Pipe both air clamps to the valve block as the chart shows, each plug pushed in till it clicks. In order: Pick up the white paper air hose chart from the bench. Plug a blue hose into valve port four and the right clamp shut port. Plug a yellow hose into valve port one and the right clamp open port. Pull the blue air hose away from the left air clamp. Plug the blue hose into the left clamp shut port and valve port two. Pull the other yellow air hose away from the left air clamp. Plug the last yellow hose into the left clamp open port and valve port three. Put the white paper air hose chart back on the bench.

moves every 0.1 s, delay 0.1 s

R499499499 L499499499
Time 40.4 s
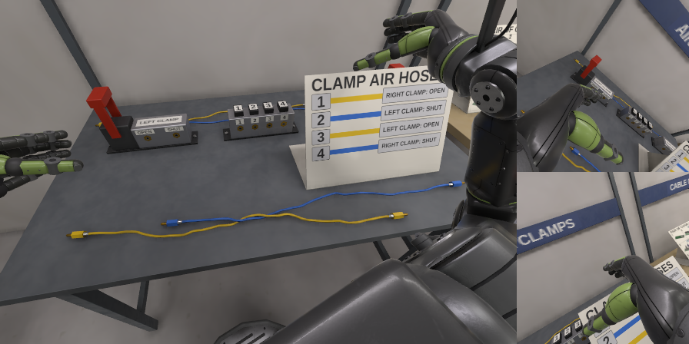C548 R554536359437541566559470575096t515488623i521606624m504606625r487607622l472604602e605591300 L432556312573532561568480429096t515512623i521394624m504394625r487393622l472396602e397605235 E472548

hold
Ri501500500r500489501l500498501
Ri502500500m501500500r500458494l502476507
Ri502500500m502500500r502437467l506446496
Rm502500500r503451448l507440468
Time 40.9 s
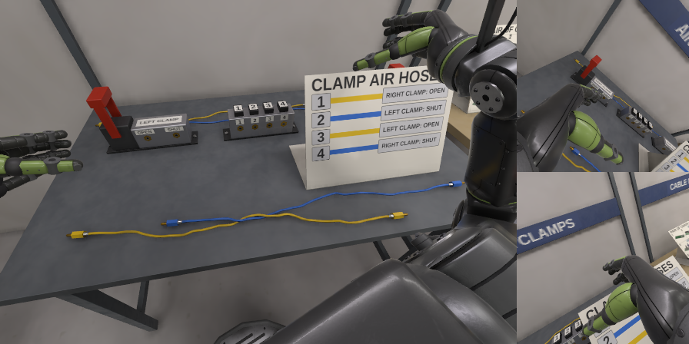C548 R554536359437541566559470575096t515488623i523605624m505606625r487575619l473588608e605591300 L432556312573532561568480429096t515512623i521394624m504394625r487393622l472396602e397604235 E472548

Rr502479458l505463455
Rl501490466
hold
Rr500500498l500502495
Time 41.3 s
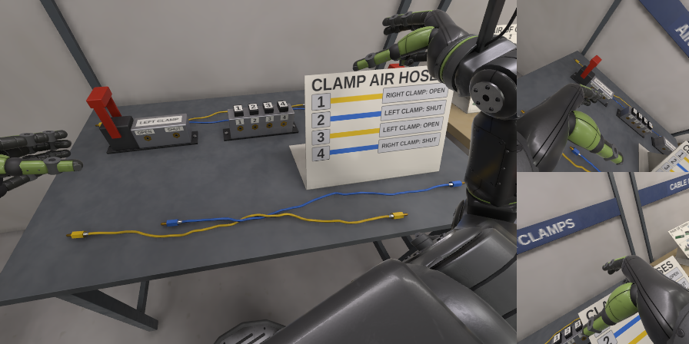C548 R554536359437541566559470575096t515488623i523606624m506606625r490540571l478538564e605591300 L432556312573532561568480429096t515512623i521394624m504394625r487393622l472396602e397604235 E472548

Rr500500498l500501497 E510496
Rr500500498l501500498 E536486
Rr500500498 E567474
Rr500500498 E591465
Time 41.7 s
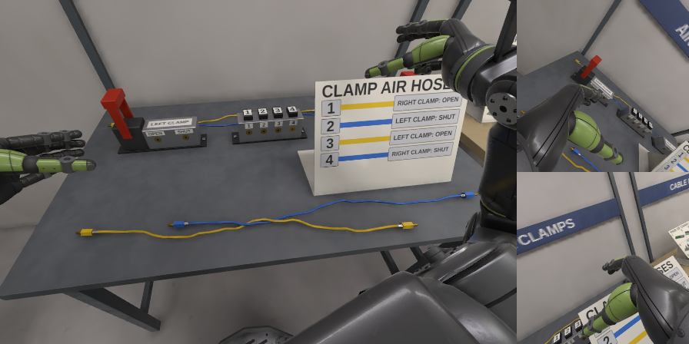C546 R563537355443541571565470570096t515488623i523606624m506606625r490539568l479539560e610592291 L438556317577532555562480424096t515512623i521394624m504394625r487393622l472396602e398605242 E476547

E596463
Rr500501499 E578470
hold
hold
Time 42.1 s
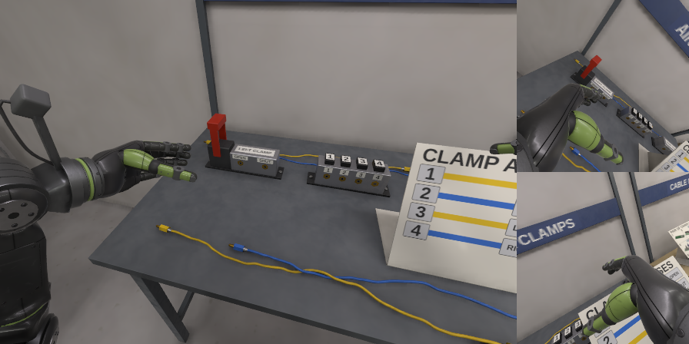C538 R604540322472541587586470542096t515488623i523606624m506606625r490540567l479539560e624595246 L473559332592532524531480407096t515512623i521394624m504394625r487393622l472396602e409608278 E497538

hold
hold
hold
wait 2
R494499508495495497500t500509501i500488501m500491500
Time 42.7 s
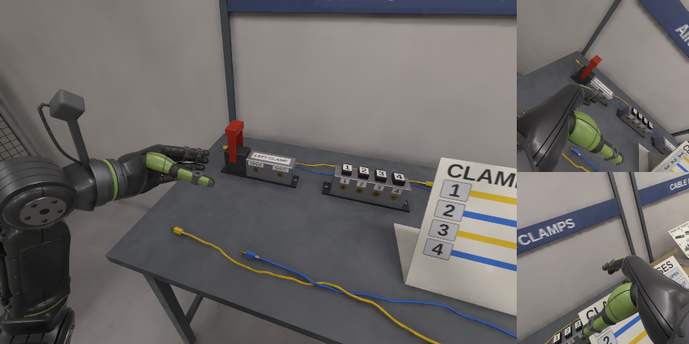C537 R608540317476541588588470538096t515488623i523606624m506606625r490540567l479539560e625595241 L478559333593532519526480406096t515512623i521394624m504394625r487393622l472396602e411608282 E500537

R488500518490490494500t500512501i500485501m500488500
R486501522489489492500t500514501i501487500m500488500
R486501522489489492500t500512500i501489500m500488500
R485501522488488492500t500512500i500490500m500488500
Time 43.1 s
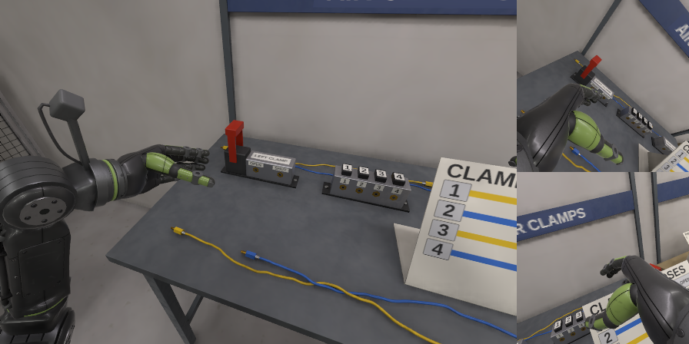C537 R604541323470553580581469551078t515500624i523591625m506595625r490540567l479539560e629587241 L478559333593532519526480406096t515512623i521394624m504394625r487393622l472396602e411608282 E500537

R485501521488488493500t500505500i500495500m500489500
R486501521489488493500t500504500i500496500m500495500
R485500522489488492500t500499500i500499500m501500500
R485500522489488492500t500511499i499494499m500496499r500500498l500500499
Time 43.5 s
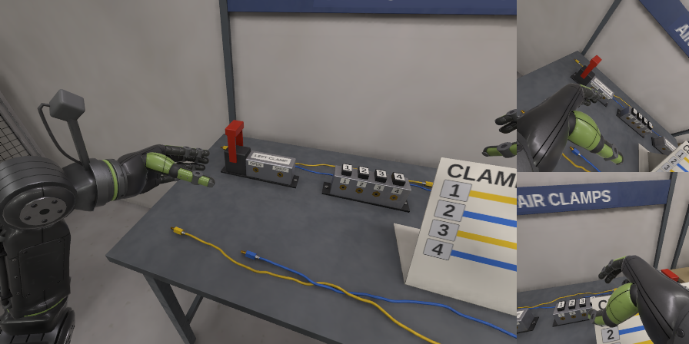C537 R597543333464571560565472571057t515510624i524581625m506582625r490540567l479539560e635562239 L478559333593532519526480406096t515512623i521394624m504394625r487393622l472396602e411608282 E500537

R485501521489489492500t500503500i500499500m500498500r500500499
R485501521489489493500t500511499i500495500m500494499r500500499
R485501522489489493500t500498500i500502500m500501500r500500501
R484501523489488493500i500502500l500500501
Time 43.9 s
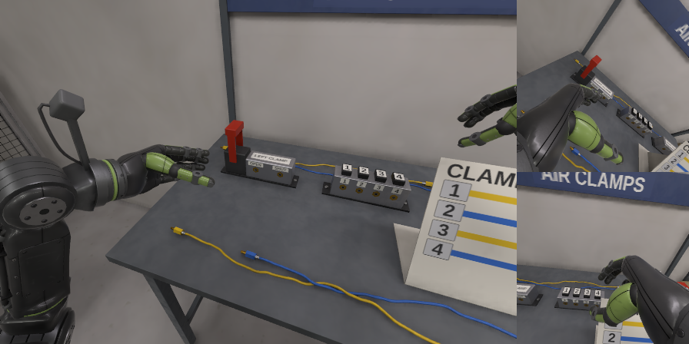C537 R592545341464583543551479583047t515516624i524578625m506579625r490540565l479539559e634538238 L478559333593532519526480406096t515512623i521394624m504394625r487393622l472396602e411608282 E500537

R484501523489488492500
R484502523489488492500
R483502523489488493500
R483502522488488493500
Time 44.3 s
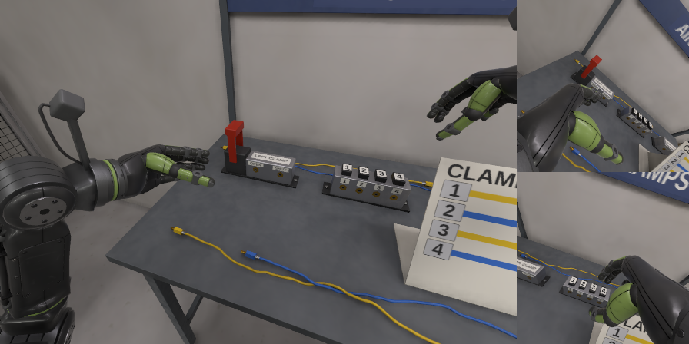C537 R587547350468592522534489594051t515514624i524580625m506580625r490540566l479539560e625517247 L478559333593532519527480406096t515512623i521394624m504394625r487393622l472396602e411608282 E500537

R483502522488489493500
R484502522489489492500
R484503521489489492500
R484503521489489493500
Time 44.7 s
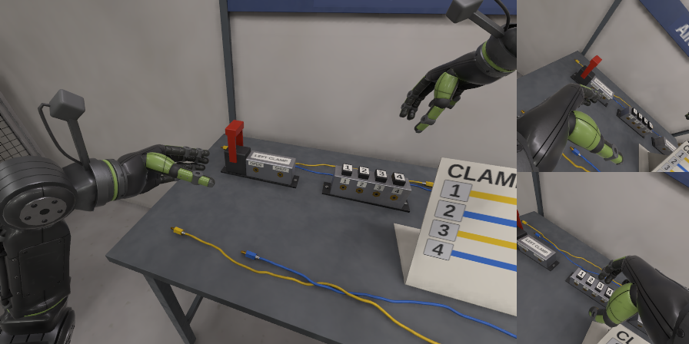C537 R580548359477597499516505599051t515514624i524580625m506580625r490540566l479539560e613509263 L478560333593532519527480406096t515512623i521394624m504394625r487393622l472396602e411608282 E500537

R484506520489489493500e472505541
R487515515492491495500e483512533
R492523509495495497500e493512520
R497515503498498498500
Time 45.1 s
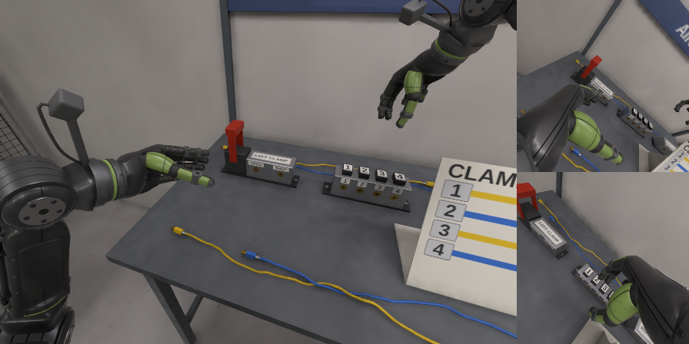C537 R575552367488597481502519598051t515514624i524580625m506580625r490540566l479539560e603510279 L478559333593532519526480406096t515512623i521394624m504394625r487393622l472396602e412608281 E500537

R500505500
L500499498
hold
hold
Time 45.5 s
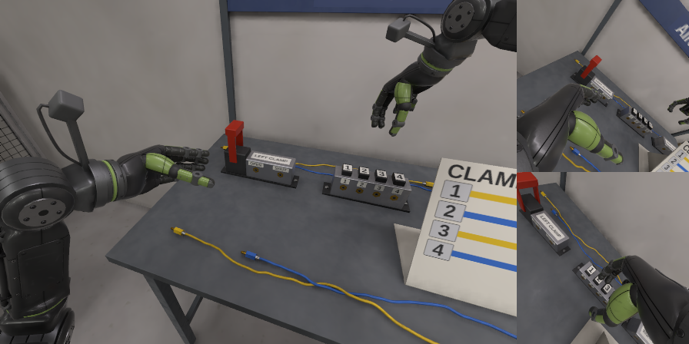C537 R574557368490597479500521598051t515514624i524580625m506580625r490540566l479539560e602512282 L478560333593532519526480406096t515512623i521394624m504394625r487393622l472396602e411608281 E500537

hold
R499498498
hold
hold
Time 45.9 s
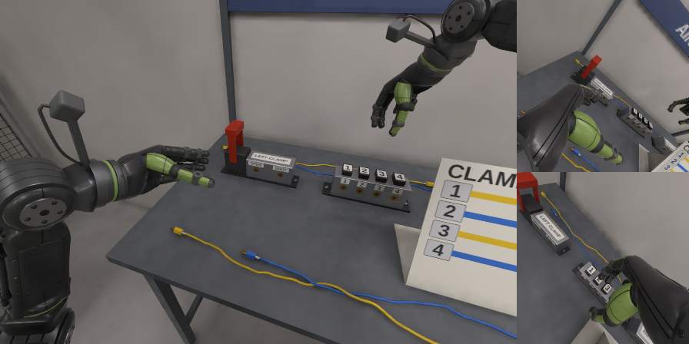C537 R574557368490597479500521598051t515514624i524580625m506580625r490540566l479539560e602511282 L478560333593532519526480406096t515512623i521394624m504394625r487393622l472396602e411608281 E500537

hold
hold
B500497496
B501489483
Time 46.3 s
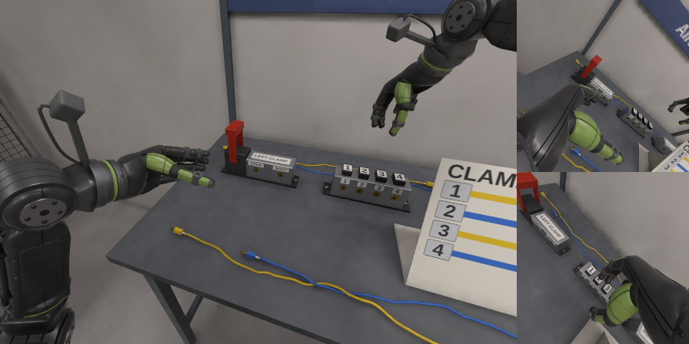C537 R574556368490597479501521598051t515514624i524580625m506580625r490540566l479539560e602511282 L478560333593532519526480406096t515512623i521394624m504394625r487393622l472396602e411608281 E500537

B501477466
R506500499 B501466450
B500459439
B500455434
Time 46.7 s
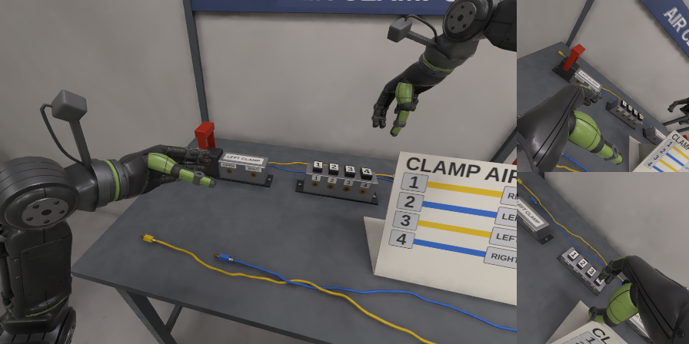C537 R575556368490597479501521598051t515514624i524580625m506580625r490540566l479539560e601512283 L479560333593531519526480406096t515512623i521394624m504394625r487393622l472396602e410608279 E500537

B500456436
B500461443
B500470454
B501481471
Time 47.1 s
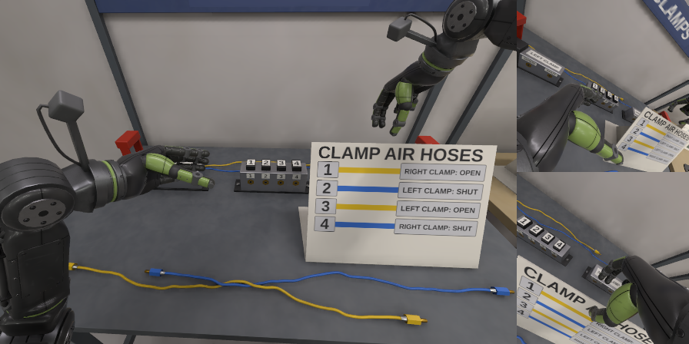C537 R574557368489597479500521598051t515514624i524580625m506580625r490540566l479539560e601511281 L478560333593532519526480406096t515512623i521394624m504394625r487393622l472396602e410608281 E500537

B501492488
hold
hold
hold
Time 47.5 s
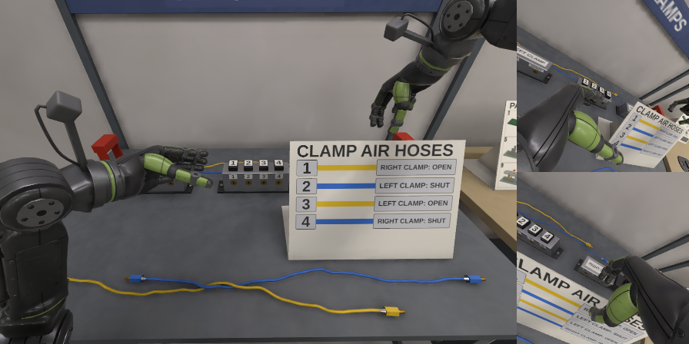C537 R573556368490597479500521598051t515514624i524580625m506580625r490540566l479539560e602511282 L477560333593531519526480406096t515512623i521394624m504394625r487393622l472396602e411609281 E500537

hold
hold
hold
hold
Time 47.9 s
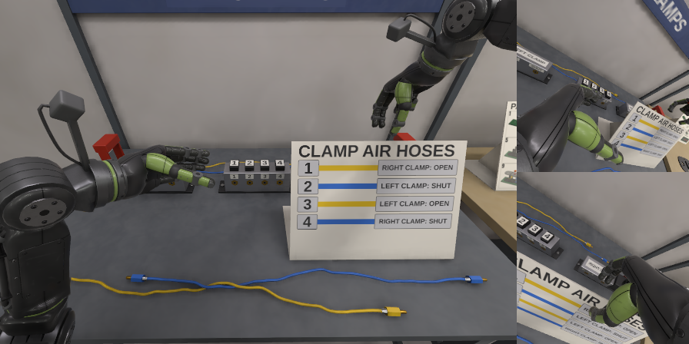C537 R574556368490597479501521598051t515514624i524580625m506580625r490540566l479539560e602511282 L478560333593532519526480406096t515512623i521394624m504394625r487393622l472396602e411608281 E500537

hold
R496512497500499500500
R495526496t500505500i500495500m500496500
R497530495500499500500
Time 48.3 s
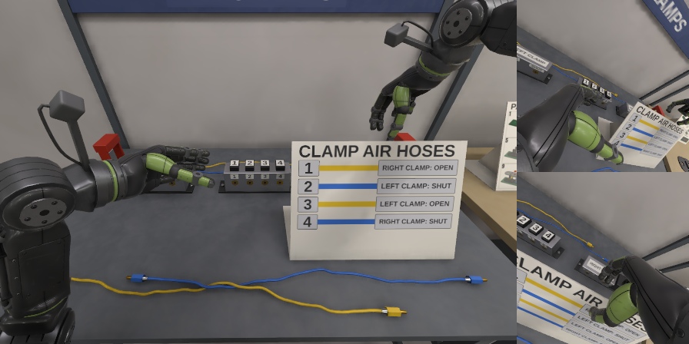C537 R573560367490597479500521598051t515514624i524580625m506580625r490540566l479539560e603512282 L478560333593532519526480406096t515512623i521394624m504394625r487393622l472396602e412608281 E500537

R499523495t500505500i500495500m500496500
R500513495t500501500i500499500m500499500
R499504497t500507500i500497500m500497500r500500498l500500498
Rt500502500i500499500m500499500r500500499l500500499
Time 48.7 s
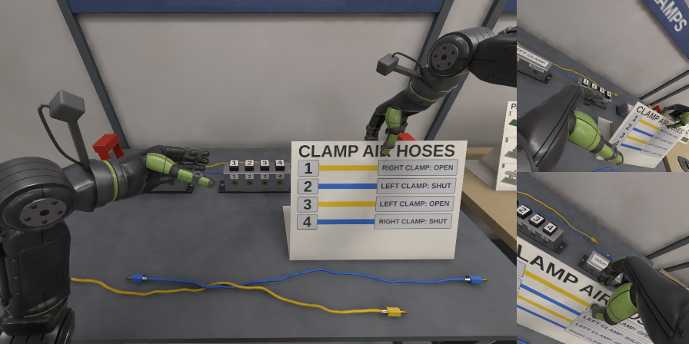C537 R573569366490597479499521598042t515519624i524575625m506576625r490540566l479539560e606515281 L478560333593532519526480406096t515512623i521394624m504394625r487393622l472396602e411608281 E500537

Rt500507499i500496500m500496500r500500498l501501498
Rt500503500i500495500m500496500r500500501l501500501
Rm500496500
Rt500502500i500495500m500496500
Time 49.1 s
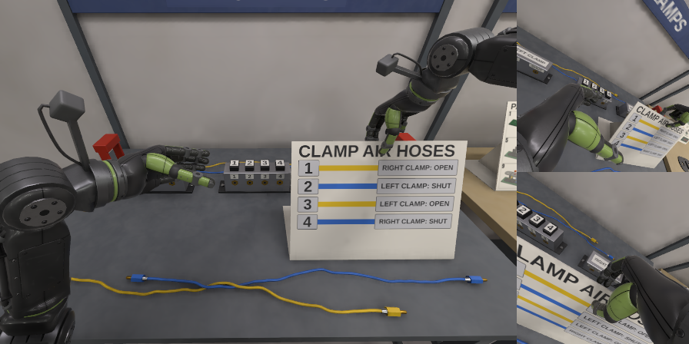C537 R573569366490597479499521598031t515525624i524570625m506571625r490540565l479539559e606515281 L478560333593532519526480406096t515512623i521394624m504394625r487393622l472396602e411608281 E500537

Rt500503500i500495500m500496500
Ri500495500m500496500
Rt500503500i500495500m500496500
Rt500503500i500495500m500496500
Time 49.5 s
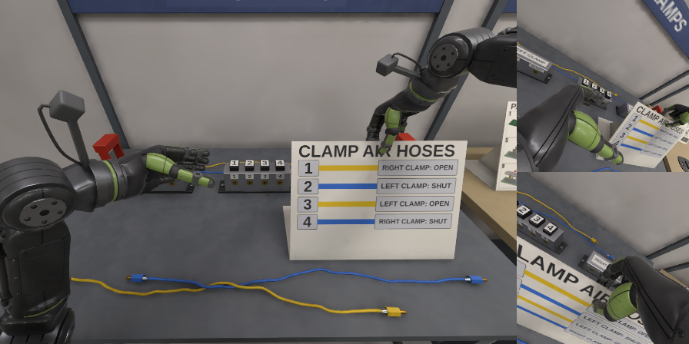C537 R573569366490597479499521598022t515528624i524564625m506567625r490540566l479539560e606515281 L478560333593532519526480406096t515512623i521394624m504394625r487393622l472396602e411608281 E500537

Rt500503500i500495500m500496500
Rt499503500i500495500m500496500
Rt499503500i500495500m500496500
Rt500503500i500495500m500496500
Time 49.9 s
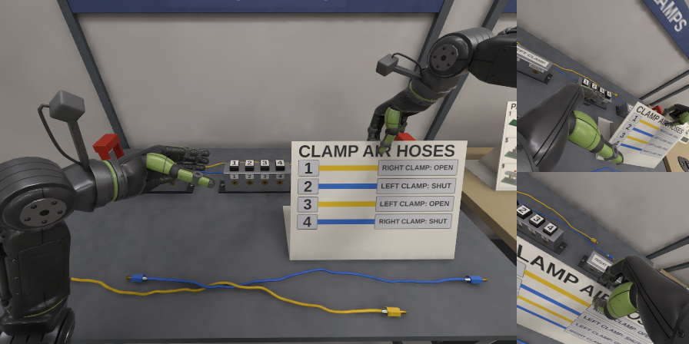C537 R573569366490597479499521598013t515531624i524557626m506561625r490540566l479539560e606515281 L478560333593532519526480406096t515512623i521394624m504394625r487393622l472396602e411608281 E500537

Rt500504500i500495500m500496500
Rt500504500i500497499m500496500
Rt500504500i500500499m500496500
Rt500504500m500496500
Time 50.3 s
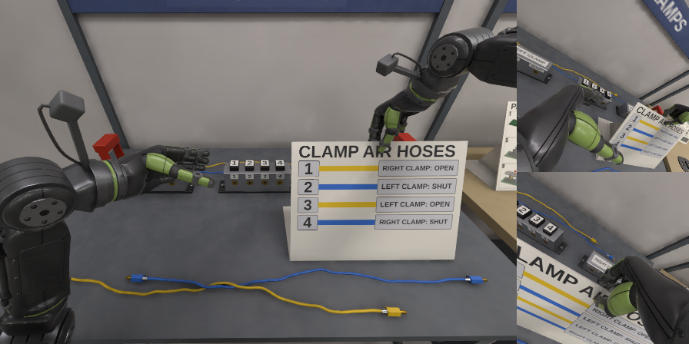C537 R573569366490597479499521598004t515536624i524553625m506556625r490540566l479539560e606515281 L478560333593532519526480406096t515512623i521394624m504394625r487393622l472396602e411608281 E500537

Rt500500501m500496500
Rt500501500m500501500
Rt501507497i499497499m500498498r500500499l500500499
Rt501514495i498494498m500495497r500500497l500500497
Rt502516494i498492497m499493497
Rr500500497l501500497
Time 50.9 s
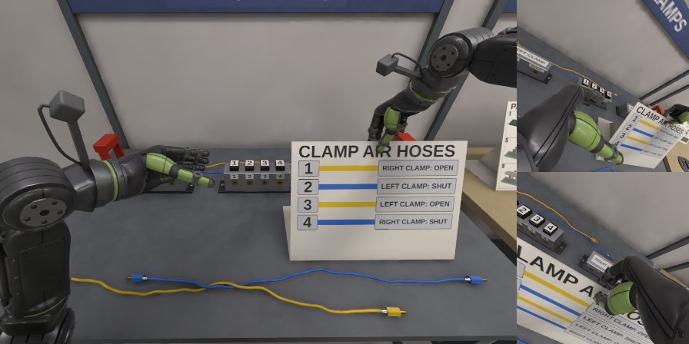C537 R573569366490597479499521598000t515539624i523554625m506554624r490540565l479539558e606515281 L478560333593532519526480406096t515512623i521394624m504394625r487393622l472396602e411608281 E500537

R500498499m499493497r500500497l501501497
Rt501514495r500500497
Rr500500497l500500498
Rr500500497l500500498
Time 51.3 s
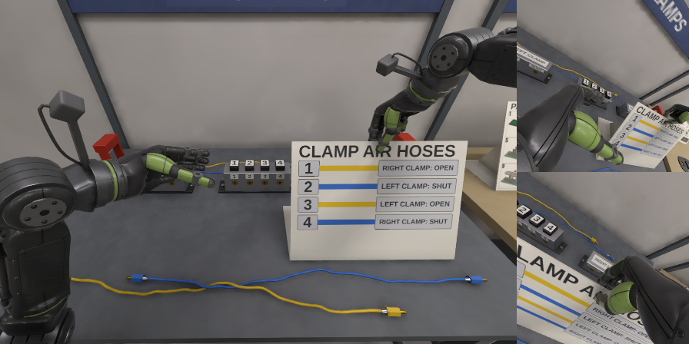C537 R573569366490597479499521598000t515539624i523553625m506553625r490540561l479540555e606515281 L478560333593532519526480406096t515512623i521394624m504394625r487393622l472396602e411608281 E500537

hold
hold
Ri498492497r500501498l500501499
R500498498
hold
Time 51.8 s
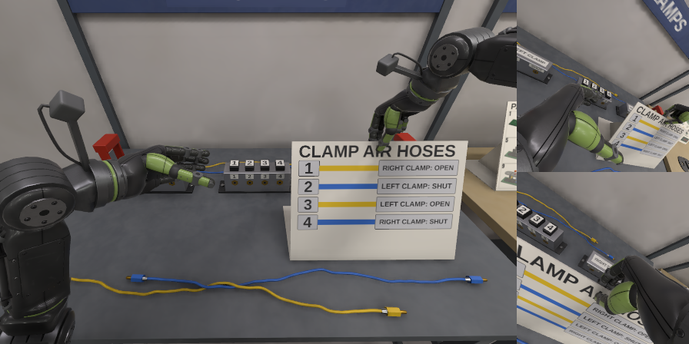C537 R573569366490597479499521598000t515540624i523553625m506553625r490540557l479540552e606515281 L478560333593532519526480406096t515512623i521394624m504394625r487393622l472396602e411608281 E500537

Rm500493496r499501499l500501499
hold
R499496494
R499492485r500502499
R500488478
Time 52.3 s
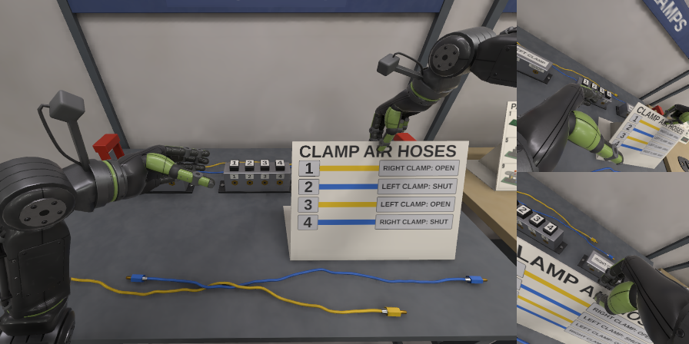C537 R573569365490597479499521598000t515540624i523553625m506553624r490541556l478542551e606514280 L478560333593532519526480406096t515512623i521394624m504394625r487393622l472396602e411608281 E500537

R500487475
R500487473
R500487472
R500483474
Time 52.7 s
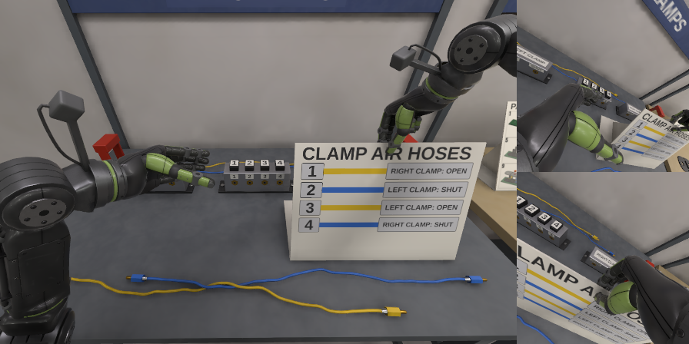C537 R573564355490597479499521598000t515539624i523553625m506553624r490543556l478542551e611512272 L478560333593532519526480406096t515512623i521394624m504394625r487393622l472396602e411608281 E500537

R499477480
R503472486500501500500
R511470491500503500500
R522476492500506500500
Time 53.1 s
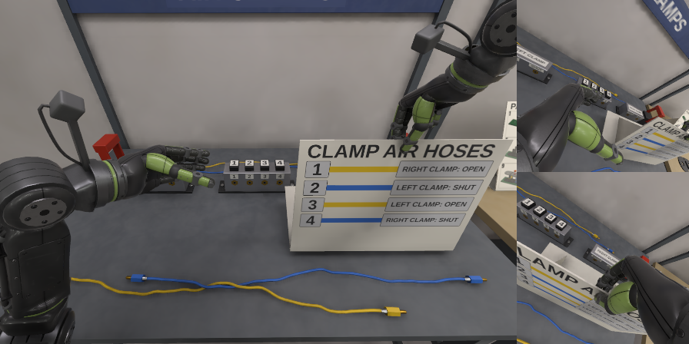C537 R574556347490597480500520598000t515539624i523552625m506552624r490543556l478542551e614510265 L478560333593532519526480406096t515512623i521394624m504394625r487393622l472396602e411608281 E500537

R533487490499511500500
R536496487499515500500
R531499486500517500500i499494498
R524498486500518500500
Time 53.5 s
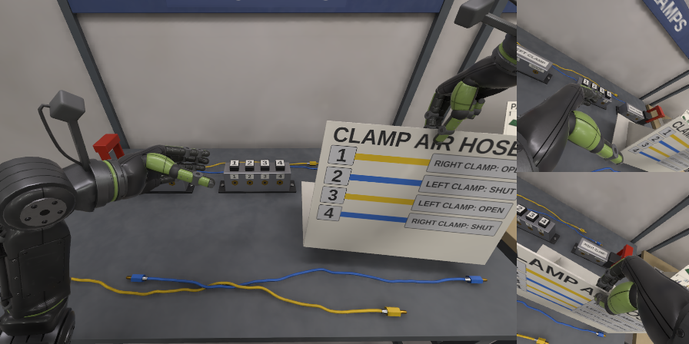C537 R586550343486597481514521597000t515539624i523552624m506553624r490543556l478542551e617511258 L478560333593532519526480406096t515512623i521394624m504394625r487393622l472396602e411608281 E500537

R521498485500519500500
R519498485500519499500
R519498484500519499500
R520497484500519500500
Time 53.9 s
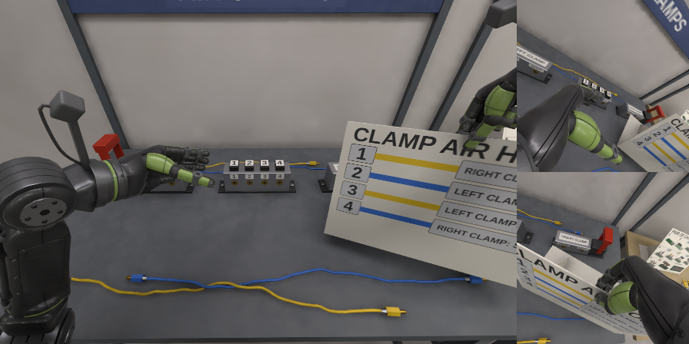C537 R596550337482597486540521589000t515539624i523552625m506552624r490543556l478542551e621512251 L478560333593532519526480406096t515512623i521394624m504394625r487393622l472396602e411608281 E500537

R520497484500518500500
R520498484499518500500
R520498487499519500500
R520498490500519499500
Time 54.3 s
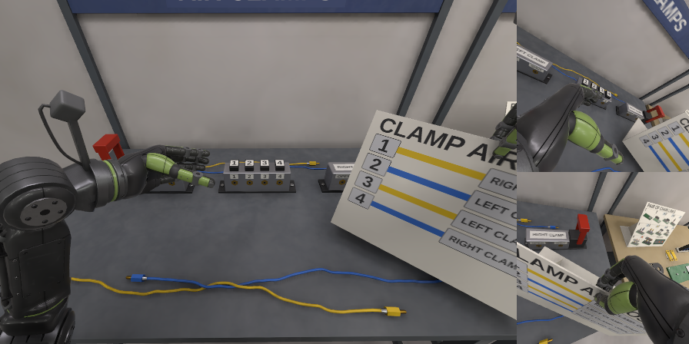C537 R605550331478597491563521575000t515539624i523552625m506553624r490543556l478542551e623514245 L478560333593532519526480406096t515512623i521394624m504394625r487393622l472396602e411608282 E500537

R520498493500518499500e502502497
R521498495499518500500
R521498498499519500500
R521497501500519500500
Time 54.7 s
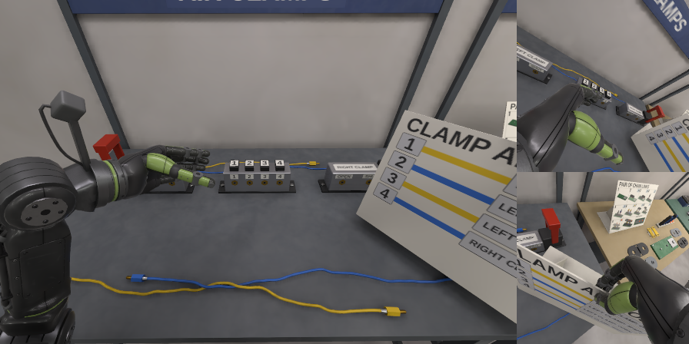C537 R614550329477597497582521554000t515539624i523552625m506552624r490543556l478542551e624515244 L478560333593532519526480406096t515512623i521394624m504394625r487393622l472396602e411608281 E500537

R521497504500519500500
R523497506500518499500
R525498508500518499500
R528498510500517500500
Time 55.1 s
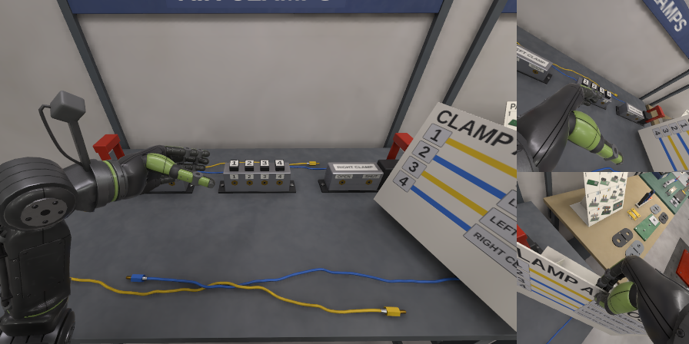C537 R624550331477597504593521529000t515539624i523552625m506552624r490543556l478542551e621512247 L478560333593532519526480406096t515512623i521394624m504394625r487393622l472396602e411609281 E500537

R532498511500514500500
R530501511500511499500
R524508508501507499500
R516513505501504499500
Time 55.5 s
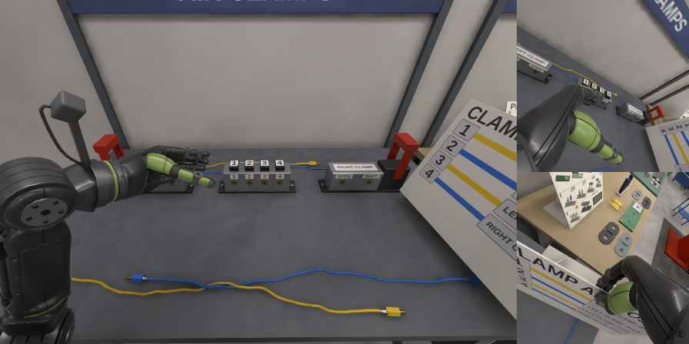C537 R638551336478597508597521508000t515539624i523552625m506552624r490543556l478542551e618510254 L478560333593532519526480406096t515512623i521394624m504394625r487393622l472396602e411608281 E500537

R508517501
R503517499
R504517499
R509514499t501514495m499495498
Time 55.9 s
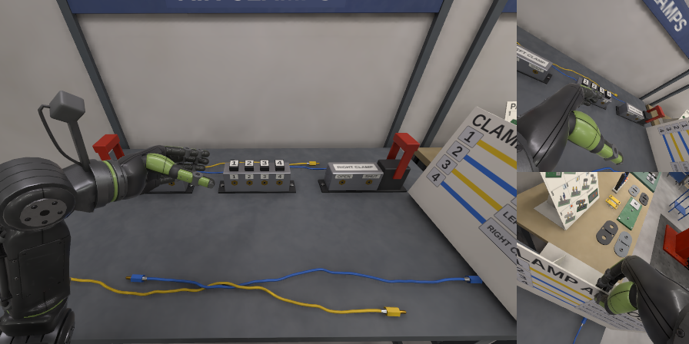C537 R643558338479597510598520505000t515539624i523552625m506552624r490543556l478542551e620513255 L478560333593532519526480406096t515512623i521394624m504394625r487393622l472396602e411608281 E500537

R517513499
R521511499
R521510500
R519508499
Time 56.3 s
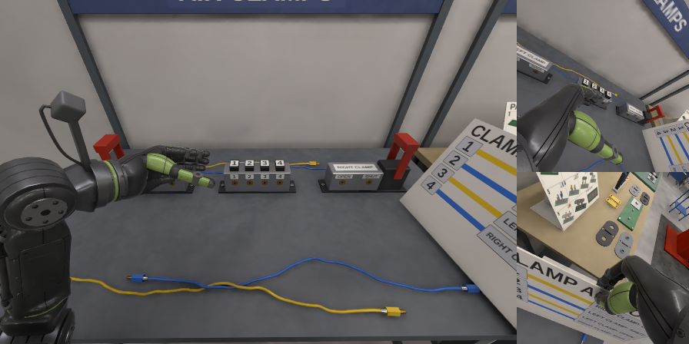C537 R650563339479597510598521505000t515539624i523552625m505553624r490543556l478542551e622517257 L478560333593532519526480406096t515512623i521394624m504394625r487393622l472396602e411609281 E500537

R518507499
R517508499
R516508499
R512506500t500506498i499496499m500497499
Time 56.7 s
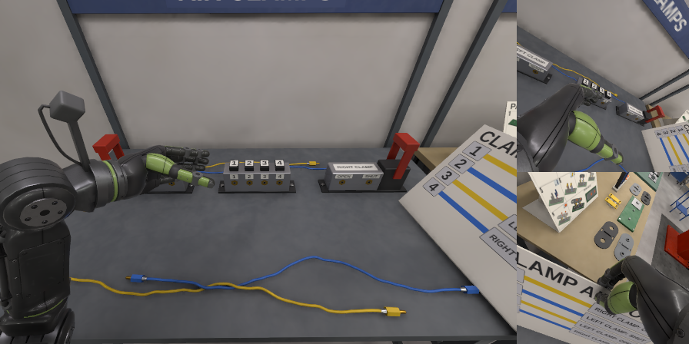C537 R658567339479597509598521505000t514540624i523553625m505553625r490543556l478542551e623520258 L478560333593532519526480406096t515512623i521394624m504394625r487393622l472396602e411608281 E500537

R506503500t501500500i500499500m500499500
Rt500498500i500502500m500502500
Rt500496500i500504499m500504499
Rt500490500i500513500m500511499r500499502l500499501
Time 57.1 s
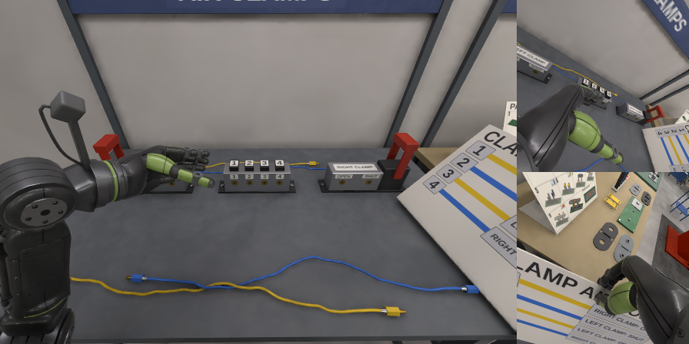C537 R662569339479597510598521505002t514538624i523554626m505555625r490543556l478542551e623521260 L478560333593532519526480406096t515512623i521394624m504394625r487393622l472396602e411609281 E500537

Rt501478500i500520500m500519500r500497503l501497503
Rt501483500r500498506l501498505
Rt501491500m501509501r500499504
Rt500499500i501503500l500500502
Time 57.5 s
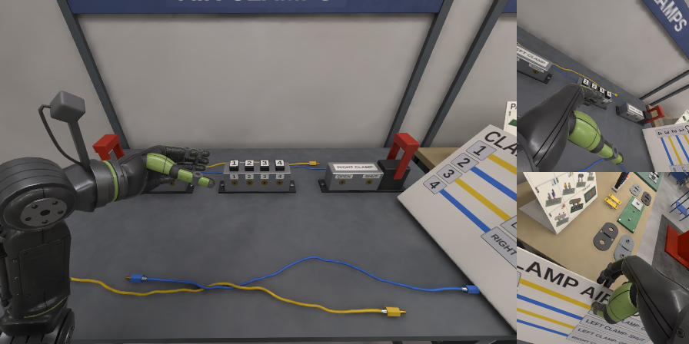C537 R662569339479597509598521505038t515520624i523572625m505572625r490540559l479539554e623521259 L478560333593532519526480406096t515512623i521394624m504394625r487393622l472396602e411608281 E500537

Rr500500502l500500503
hold
Rr500500502l500500503
Rr500500502
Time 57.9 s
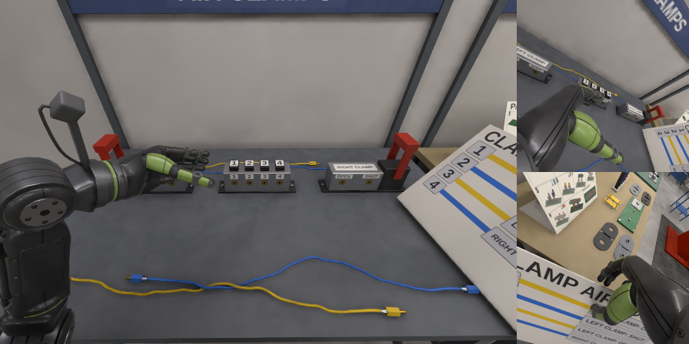C537 R662569339479597509598521505042t515519624i524575625m506575626r490540563l478539558e623521259 L478560333593532519526480406096t515512623i521394624m504394625r487393622l472396602e411609281 E500537

Rr500500502
R500491499r500500502
R503477499l501500500
R505466499
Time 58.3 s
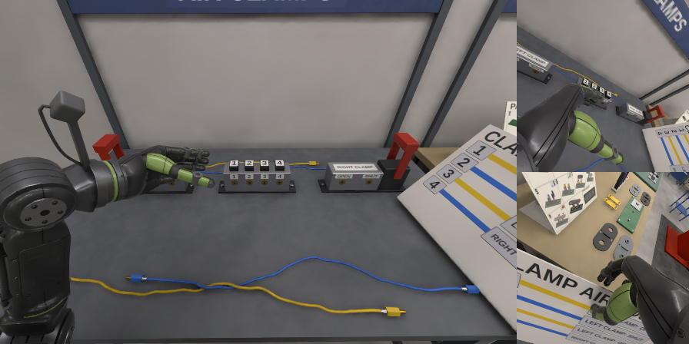C537 R662567339479597510598521505041t515519624i524575625m506575626r490540565l478539559e623521260 L478560333593532519526480406096t515512623i521394624m504394625r487393622l472396602e411608281 E500537

R505463499
R503471499
R501486499
hold
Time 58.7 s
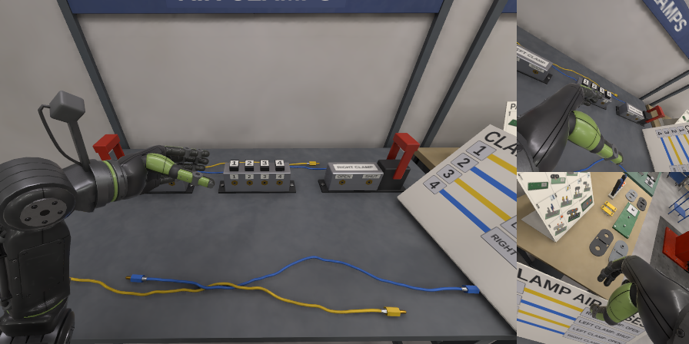C537 R664554339479597510598521505041t515519624i524575625m506575626r490540566l479539559e619517264 L478560333593532519526480406096t515512623i521394624m504394625r487393622l472396602e411609281 E500537

hold
hold
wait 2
R498498498
hold
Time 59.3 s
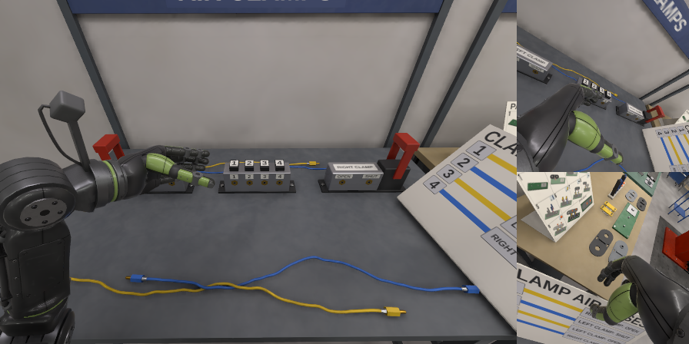C537 R665554339479597509598521505041t515519624i524575625m506575626r490540566l479539559e619517264 L478560333593532519526480406096t515512623i521394624m504394625r487393622l472396602e411609281 E500537

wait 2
Lm500501500
Li498500500m500515500r500508501l500501501
Li496500500m500547485r500538496l502520507
Li495500500m501554465r502562471l505552498
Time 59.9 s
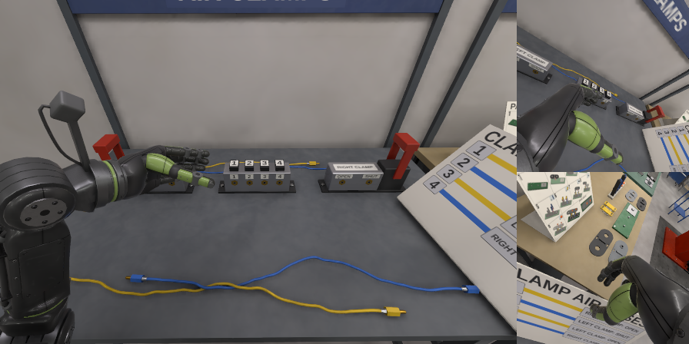C537 R664554339479597509598521505041t515519624i524575625m506575626r490540566l479539559e619517264 L478560333593532519526480406096t515512623i520394624m504405625r487399622l472397603e411609281 E500537

Lm502540454r503552451l507562471
Li498500500m502516466r503524452l505539452
Ll502512465
Lm501501495l500499484
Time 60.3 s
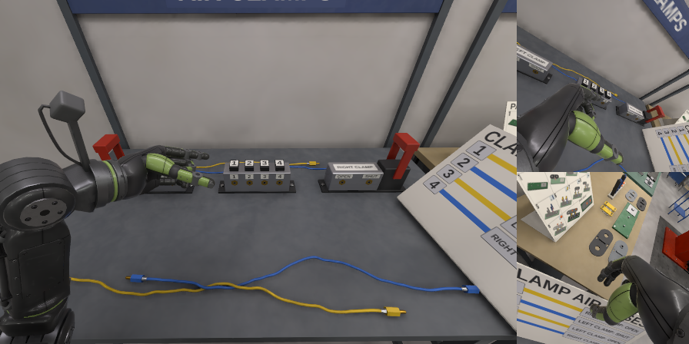C537 R664554339479597510598521505041t515519624i524575625m506575626r490540566l479539559e619517264 L478560333593532519526480406071t515512623i516395624m506456577r490460571l479463569e411608281 E500537

hold
Rt500499501i499502501m500500499 Lm500500499l500499497
Rt500493502i498509502m499490495
Rt500482501i495519501m499478480
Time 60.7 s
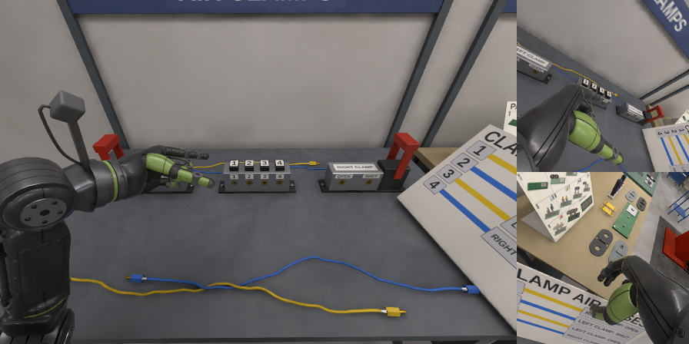C537 R664554339479597509598521505043t515518625i523577626m506574625r490540566l479539559e619517264 L478560333593532519526480406072t515512623i515394624m506456574r490460566l478461560e411608281 E500537

Rt500475499i494525498m500472461
Rt500477497i494520496m501481458
Rm501492476
Rm500497492
